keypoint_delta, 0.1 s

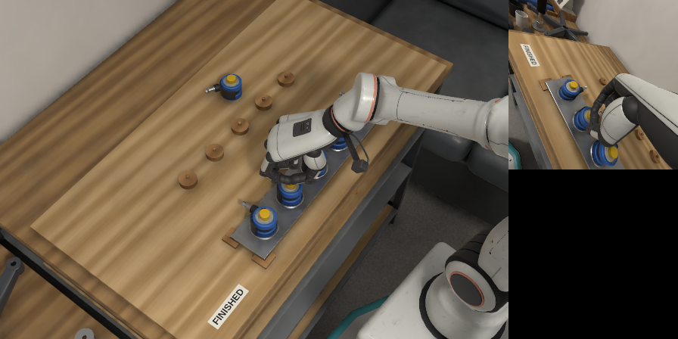R 70 1114 755, -1 100 1, -100 -1 9, 0, tips 24 58 151, 27 72 152, 10 64 90, -14 61 80, -31 60 73. Base. Camera 1190, 0 82 58, 100 1 0

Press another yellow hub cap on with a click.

R502493502500501499500501499t501498502i499505503m499498512r500497508l501498506 B500500500
